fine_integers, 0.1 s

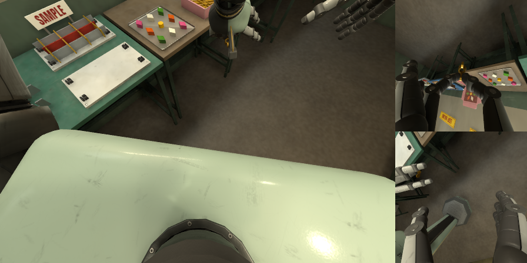R 515 -254 1144, 15 38 -91, 42 -86 -29, 126, tips 0 -75 145, 23 74 147, 0 74 147, -23 74 147. L 537 -21 1078, 61 -10 -79, -10 97 -20, 0, tips 0 9 145, 23 -87 141, 0 -7 147, -23 -83 143. Base. Head 9 69. Camera 109 7 1347, 35 5 -93, 15 -99 0
51510,-25361,114428,-27082,-5671,-3304,12610,0,-7530,14509,2303,7364,14674,0,7364,14674,-2303,7364,14674,53749,-2096,107808,-2118,24814,-2131,0,0,878,14464,2303,-8678,14138,0,-740,14665,-2303,-8258,14347,0,0,0,1494,12016

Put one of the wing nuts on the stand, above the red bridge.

51533,-25453,114438,-27075,-5668,-3299,12610,0,-7528,14510,2303,7360,14675,0,7360,14675,-2303,7360,14675,53772,-2183,107845,-2121,24814,-2123,34,0,-191,13996,2303,-8756,14089,0,934,13845,-2303,-8225,14364,-51,312,40,1495,12013
